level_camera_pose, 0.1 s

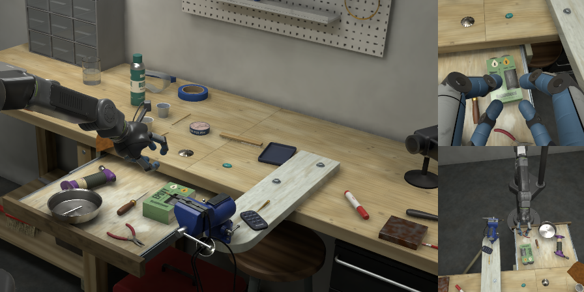R -135 834 1630, 48 68 55, 22 52 -83, 35, tips 0 -25 146, 25 0 147, 0 26 147, -26 0 147. Camera 1049, 2 44 90, 100 -4 0
R466709658548568555522552417035t500500500i500500500m500500500r500500500

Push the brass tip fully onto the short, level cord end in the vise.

R477706654548567557524553418035t500500501
